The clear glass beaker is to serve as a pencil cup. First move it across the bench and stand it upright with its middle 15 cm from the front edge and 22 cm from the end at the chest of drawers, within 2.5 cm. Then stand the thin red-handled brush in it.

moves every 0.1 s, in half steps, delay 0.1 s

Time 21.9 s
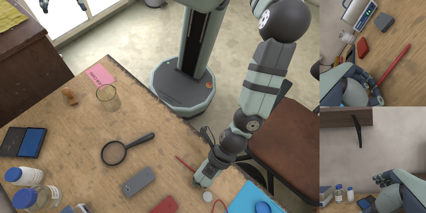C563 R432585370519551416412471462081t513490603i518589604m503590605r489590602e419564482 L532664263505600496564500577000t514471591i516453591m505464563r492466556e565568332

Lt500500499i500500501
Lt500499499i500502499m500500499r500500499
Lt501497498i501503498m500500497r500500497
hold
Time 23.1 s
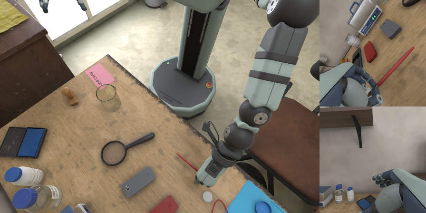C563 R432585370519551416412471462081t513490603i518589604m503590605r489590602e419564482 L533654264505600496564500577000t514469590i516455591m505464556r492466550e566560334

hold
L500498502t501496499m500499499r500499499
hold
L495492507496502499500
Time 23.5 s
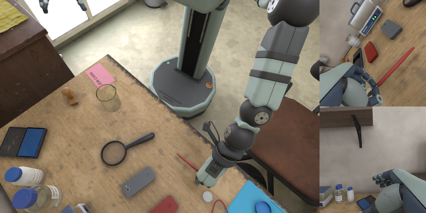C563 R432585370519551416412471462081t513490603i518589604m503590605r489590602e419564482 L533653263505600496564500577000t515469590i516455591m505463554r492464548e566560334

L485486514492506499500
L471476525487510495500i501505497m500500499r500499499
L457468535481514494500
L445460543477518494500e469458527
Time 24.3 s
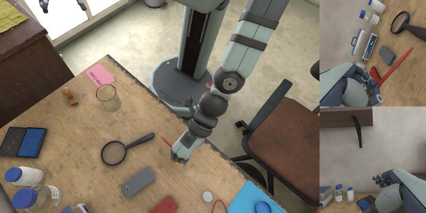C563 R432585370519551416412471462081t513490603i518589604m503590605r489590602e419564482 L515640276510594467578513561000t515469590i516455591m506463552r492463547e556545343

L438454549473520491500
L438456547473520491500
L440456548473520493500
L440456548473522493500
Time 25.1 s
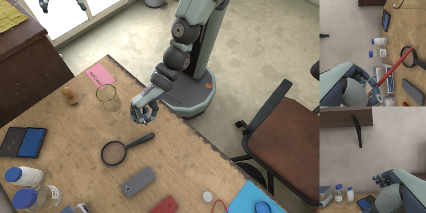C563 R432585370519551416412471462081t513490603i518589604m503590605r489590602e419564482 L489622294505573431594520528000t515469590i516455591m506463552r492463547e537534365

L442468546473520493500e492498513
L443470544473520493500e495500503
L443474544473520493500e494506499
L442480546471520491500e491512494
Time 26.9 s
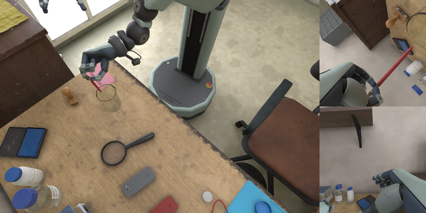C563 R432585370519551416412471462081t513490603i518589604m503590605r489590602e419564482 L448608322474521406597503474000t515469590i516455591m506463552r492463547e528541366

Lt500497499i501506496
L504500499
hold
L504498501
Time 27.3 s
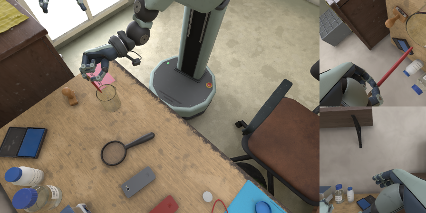C563 R432585370519551416412471462081t513490603i518589604m503590605r489590602e419564482 L449608322474521406597503475000t515470590i516456591m506463552r492463547e528541366

hold
L504504501
L504514503
L503532505
L503550507e486540475
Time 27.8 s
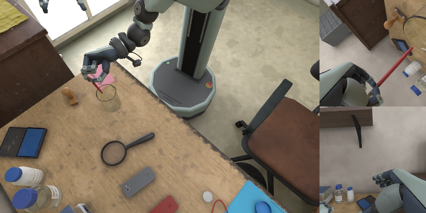C563 R432585370519551416412471462081t513490603i518589604m503590605r489590602e419564482 L449611322474521406597503474000t515470590i516456591m506463552r492463547e528541366

L505568507500500498500e486556467
L505578505e478560478
L505574507500500498500e473556491
L504560509e479550490
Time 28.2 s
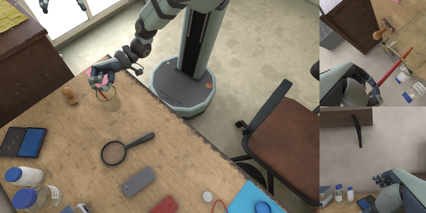C563 R432585370519551416412471462081t513490603i518589604m503590605r489590602e419564482 L449626323475522406597502474000t515470590i516456591m506463552r492463547e524552361

L505546507e490540488
L504530503e494530491
L504516501e500518492
hold
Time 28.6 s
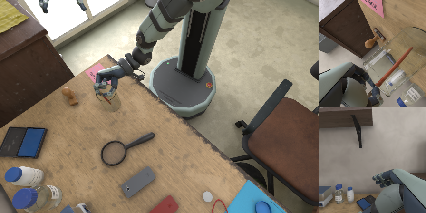C563 R432585370519551416412471462081t513490603i518589604m503590605r489590602e419564482 L449635324475522406597501474000t515470590i516456591m506463552r492463547e521560358

hold
hold
hold
Lt500497499i501504497
Lt500499500i500502499
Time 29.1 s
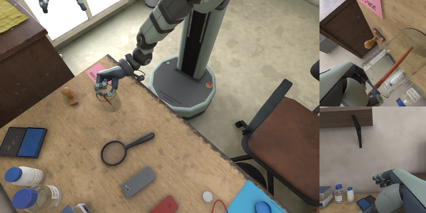C563 R432585370519551416412471462081t513490603i518589604m503590605r489590602e419564482 L449636324475522406597501474000t515470590i516456591m506463552r492463547e522561358

Lt500501500i500499500
hold
Lt500501500i500499500
Lt500501500i500499500
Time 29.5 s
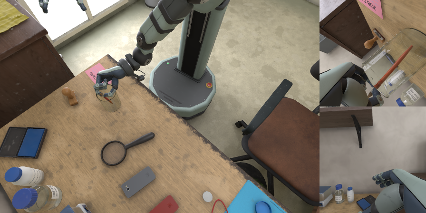C563 R432585370519551416412471462081t513490603i518589604m503590605r489590602e419564482 L449636324475522406597501474000t515471591i516455592m506463552r492463547e522561358

Lt500503500i499497500
Lt500506500i499492500m500501503r500501502
Lt500505500m500501506r500501504
Lt500502500m500501506r500501504
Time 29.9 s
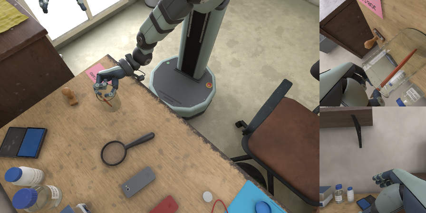C563 R432585370519551416412471462081t513490603i518589604m503590605r489590602e419564482 L449636324475522406597501474006t514475591i515449592m506463554r492464548e522561358

L502498502i500498500m500500505r500501505
L503492505t500503500i500495500m500500504r500501504
L506482511t499507501i499492500r500501504
L508464520t499509500i499490500r500501502
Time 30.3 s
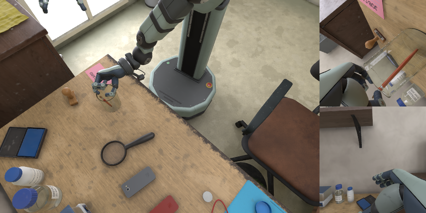C563 R432585370519551416412471462081t513490603i518589604m503590605r489590602e419564482 L449635325475522406597501474009t514477591i515445592m506464560r492465553e522561358

L511448529t497510501i498490500
L513432537t499511502i499489502m500499501
L514424543t499512506i499490506
L513428541t500512510i499489510
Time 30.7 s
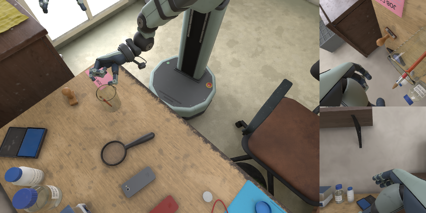C563 R432585370519551416412471462081t513490603i518589604m503590605r489590602e419564482 L451625331475522406597501474028t512489592i513432592m506464562r492466555e527555356

L510440532t500511511i500491511
L508460522t502509507i501491507
L505476515t501509501i501494502e505502493
L504488509t500507499i500494499
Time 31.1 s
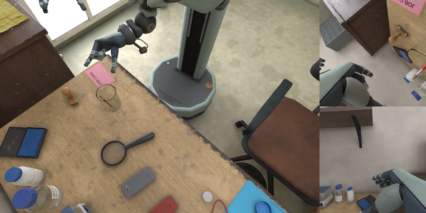C563 R432585370519551416412471462081t513490603i518589604m503590605r489590602e419564482 L453611338474522406597501474053t513505605i513416605m506463563r492466555e532551354

hold
hold
L502498500
hold
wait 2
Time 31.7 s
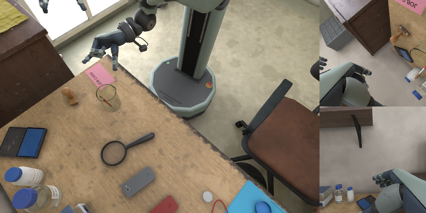C563 R432585370519551416412471462081t513490603i518589604m503590605r489590602e419564482 L453611339475522406597501474061t513511603i513411604m506463563r492466555e532551353

hold
hold
hold
hold
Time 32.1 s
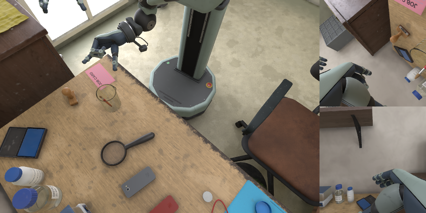C563 R432585370519551416412471462081t513490603i518589604m503590605r489590602e419564482 L453611339475522406597501474061t513511603i513411604m506463563r492466555e532551353

hold
hold
hold
hold
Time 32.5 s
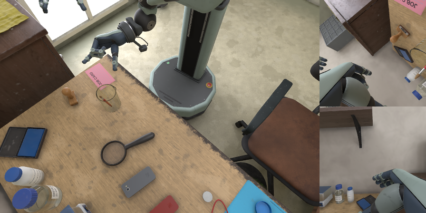C563 R432585370519551416412471462081t513490603i518589604m503590605r489590602e419564482 L453611339475522406597501474061t513511603i513411604m506463563r492466555e532551353

hold
hold
hold
hold
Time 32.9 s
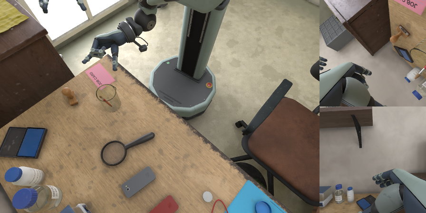C563 R432585370519551416412471462081t513490603i518589604m503590605r489590602e419564482 L453611339475522406597501474061t513511603i513411604m506463563r492466555e532551353

done
